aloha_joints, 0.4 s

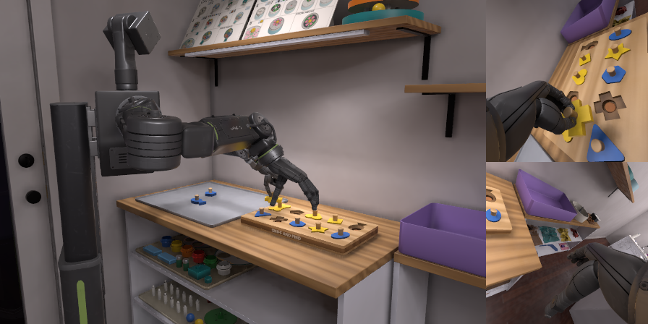R joints 113 97 -116 135 50 -77 74, 402 -400 218, 0 1 -100, 85 -52 0, 81, tips 13 -10 103, 18 89 104, 3 90 105, -11 90 102, -24 88 86. L joints 63 32 -79 100 36 -70 59, 556 57 112, 0 1 -100, -98 22 0, 8, tips 12 -29 104, 20 -50 106, 5 -48 105, -9 -36 47, -18 -35 42. Torso joints 817. Base. Camera -11 -1197 480, 33 93 -18, 94 -34 -1
[1.108, 0.551, -1.381, 1.749, 0.627, -1.216, 1.036, 0.10, 0.012, -0.029, 0.104, 0.020, -0.050, 0.106, 0.005, -0.048, 0.105, -0.009, -0.036, 0.047, -0.018, -0.035, 0.042, 1.970, 1.698, -2.029, 2.355, 0.877, -1.350, 1.293, 1.00, 0.013, -0.010, 0.103, 0.018, 0.089, 0.104, 0.003, 0.090, 0.105, -0.011, 0.090, 0.102, -0.024, 0.088, 0.086, 0.817, 0.000, 0.000, 0.000]

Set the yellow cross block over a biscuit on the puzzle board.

[1.058, 0.385, -1.429, 1.628, 0.539, -1.168, 1.049, 0.00, 0.013, -0.040, 0.100, 0.018, -0.041, 0.103, 0.005, -0.044, 0.103, -0.009, -0.036, 0.047, -0.018, -0.034, 0.043, 1.970, 1.697, -2.030, 2.357, 0.876, -1.350, 1.296, 1.00, 0.013, -0.010, 0.103, 0.018, 0.089, 0.104, 0.003, 0.090, 0.105, -0.011, 0.090, 0.102, -0.024, 0.088, 0.086, 0.818, 0.000, 0.000, 0.000]
